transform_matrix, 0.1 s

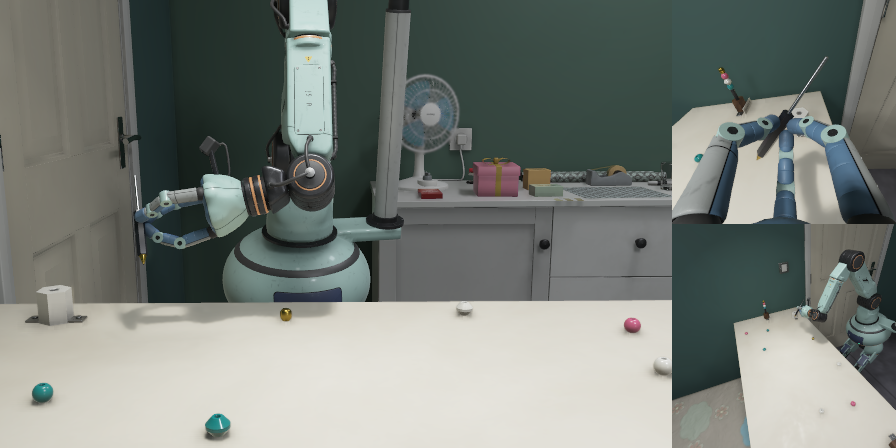R 350 -296 160, -11 -97 -21, -73 22 -65, 8, tips 0 -14 147, 8 8 145, -8 8 145. Base. Camera 1399 -231 349, -96 20 -19, 21 98 -1
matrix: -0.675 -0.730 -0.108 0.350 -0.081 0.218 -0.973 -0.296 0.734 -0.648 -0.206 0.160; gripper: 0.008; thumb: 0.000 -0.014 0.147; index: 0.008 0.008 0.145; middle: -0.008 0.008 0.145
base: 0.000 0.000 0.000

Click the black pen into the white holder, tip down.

matrix: -0.352 -0.927 -0.132 0.336 -0.048 0.158 -0.986 -0.349 0.935 -0.341 -0.100 0.165; gripper: 0.000; thumb: 0.000 -0.007 0.144; index: 0.005 0.003 0.143; middle: -0.005 0.002 0.143
